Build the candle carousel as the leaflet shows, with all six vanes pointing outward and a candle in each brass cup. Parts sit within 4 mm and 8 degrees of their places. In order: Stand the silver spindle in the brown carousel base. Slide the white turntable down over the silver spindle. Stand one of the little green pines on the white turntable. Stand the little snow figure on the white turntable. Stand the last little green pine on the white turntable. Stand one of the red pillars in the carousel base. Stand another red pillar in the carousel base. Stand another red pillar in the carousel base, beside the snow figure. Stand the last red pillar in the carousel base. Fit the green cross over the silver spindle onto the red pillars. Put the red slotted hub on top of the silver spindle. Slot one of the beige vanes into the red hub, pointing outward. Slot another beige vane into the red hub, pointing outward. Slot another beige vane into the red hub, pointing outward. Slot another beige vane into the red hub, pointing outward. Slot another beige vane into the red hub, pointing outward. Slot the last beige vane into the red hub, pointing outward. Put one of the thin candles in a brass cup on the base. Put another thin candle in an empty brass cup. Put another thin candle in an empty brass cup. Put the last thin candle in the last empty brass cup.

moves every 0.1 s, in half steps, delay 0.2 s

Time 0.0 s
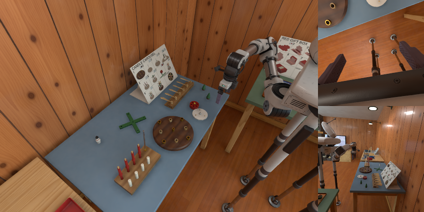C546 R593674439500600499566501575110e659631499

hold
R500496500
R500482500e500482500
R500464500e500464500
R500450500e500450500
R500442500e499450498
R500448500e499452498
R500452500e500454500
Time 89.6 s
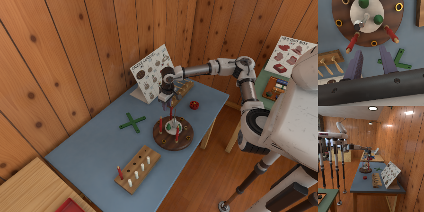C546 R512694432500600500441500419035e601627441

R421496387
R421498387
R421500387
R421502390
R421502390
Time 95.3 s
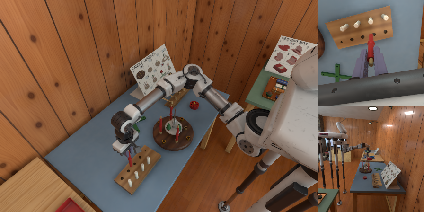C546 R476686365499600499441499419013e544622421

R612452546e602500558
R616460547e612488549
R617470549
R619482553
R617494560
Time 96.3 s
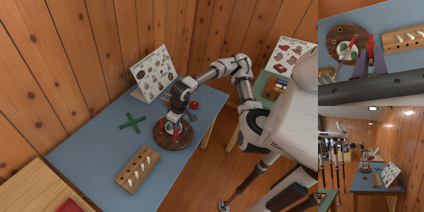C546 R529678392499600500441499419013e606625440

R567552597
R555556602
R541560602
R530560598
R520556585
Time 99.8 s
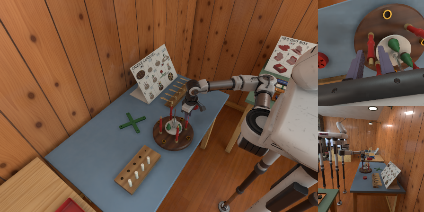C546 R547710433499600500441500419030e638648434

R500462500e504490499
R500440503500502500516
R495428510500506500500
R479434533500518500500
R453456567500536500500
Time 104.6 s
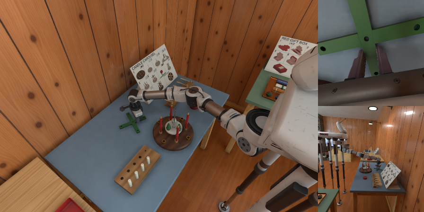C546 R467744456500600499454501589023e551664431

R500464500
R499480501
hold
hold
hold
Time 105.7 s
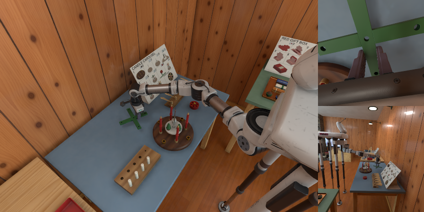C546 R472728450499600500454500589023e563654437

R571410436499450499500
R577410441499428499500
R585412450499410499500
R587414459497404497500
R591420472499404499500e585472505
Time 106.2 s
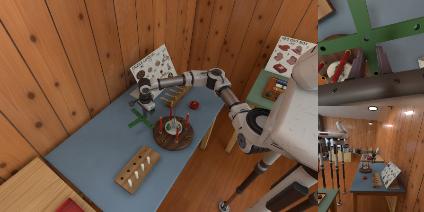C546 R491704433499600500419499558023e582642442

R590426481499412499500
R585440494499428499500
R572452501499446499500
R555472506499464499500
R539488507499478499500
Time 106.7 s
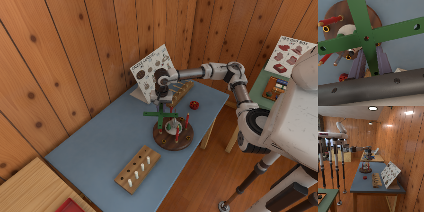C546 R513687429499600499400499494023e602636443

R521498505
hold
hold
hold
hold
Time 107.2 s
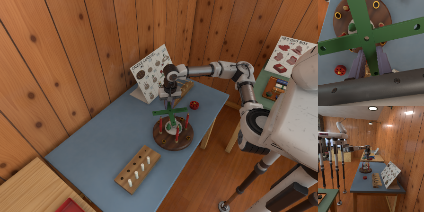C546 R518685430500600499401499485023e607636442

R515500516
R532502531
R540502539
R536504535
R525508523
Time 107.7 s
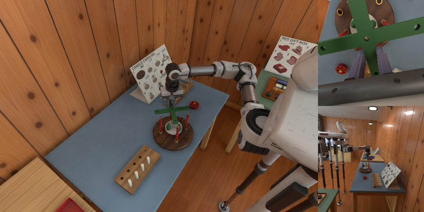C546 R523686434499600499401499485023e612636441

R514514512
R503516503
R500514500
R500512500
R500510500
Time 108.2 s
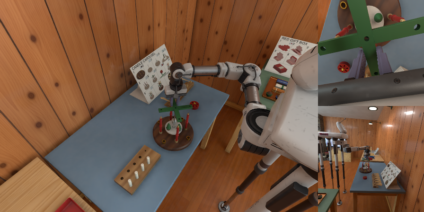C546 R526689438500600499401499485023e616638441

hold
hold
R500500500
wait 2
R500524500
R500546500e500528503
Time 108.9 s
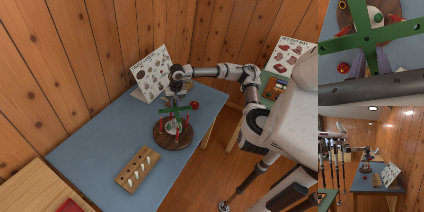C546 R526690438500600499401499485023e616639441

R501552499e503534503
R500538500
R500526500
R500520500
R500518500500498500500
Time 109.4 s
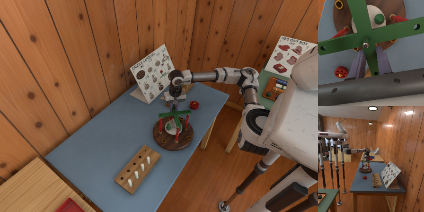C546 R526701438500600499401500485023e616644442

R500518500
R500512500
hold
R500500500
hold
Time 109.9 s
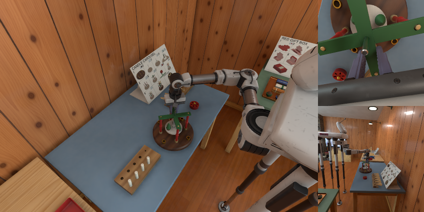C546 R526704438500600499401499484023e616646442

hold
R500500500500500500515
hold
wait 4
R500488500
R500466500
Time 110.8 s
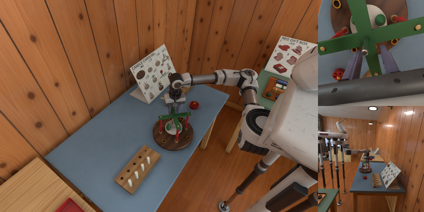C546 R526703438500600499401499484038e616646442

R510448510500500500540
R526446530500500500540
R546466558500498500540
R566492581500496500540
R578518594500496500529
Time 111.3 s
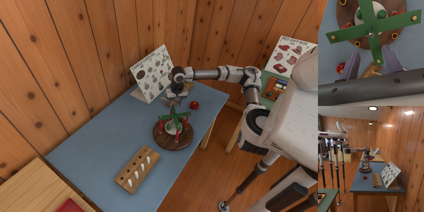C546 R532694445499600499401499483068e621641440

R581536597500494500500
R579548596500494500500e551534482
R577556593500494500500e544540483
R574564590501494499500
R571570587503492500500
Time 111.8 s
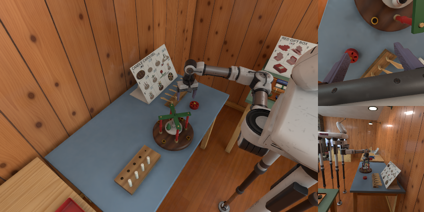C546 R550702467499600498402499479090e635648435

R568576581503494500500
R562580574501494501500
R552578564
R541572549501496499500
R525560532
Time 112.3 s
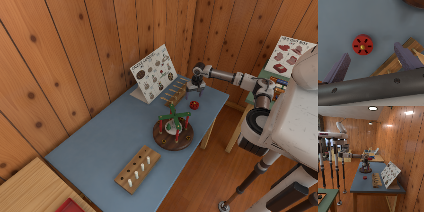C546 R566721486499600499403498474090e639657433

R509548516
R503532506
R500516500
hold
hold
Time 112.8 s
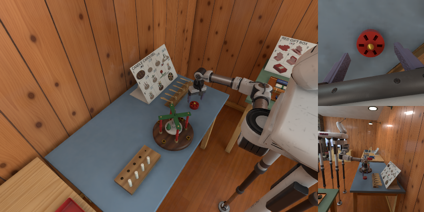C546 R570732491499600499404499473090e638661433

hold
R501520501
R501540501
R501554501
R500550500
R500544500
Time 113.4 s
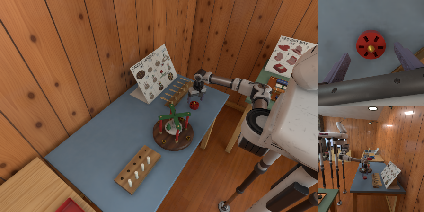C546 R570738491499600499404499473090e637665433

R500536500
R500522500
hold
hold
hold
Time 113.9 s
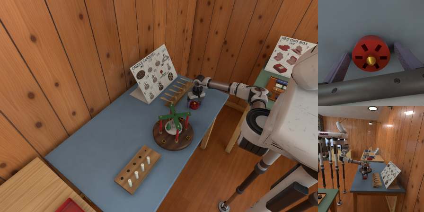C546 R570746491499600499404499473090e636668433

R500500500500500500462
hold
hold
hold
hold
hold
